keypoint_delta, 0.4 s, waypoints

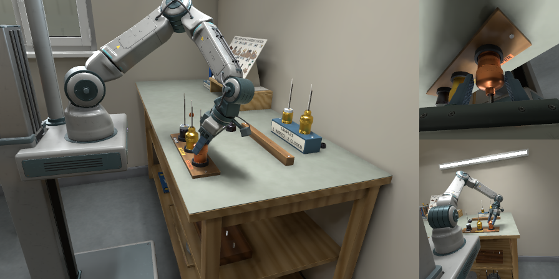R -18 360 795, -45 86 22, -43 0 -90, 53. Base. Camera 432, 1 39 92, 100 -2 0

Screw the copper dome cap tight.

R497500557437502386572501391 B500500500
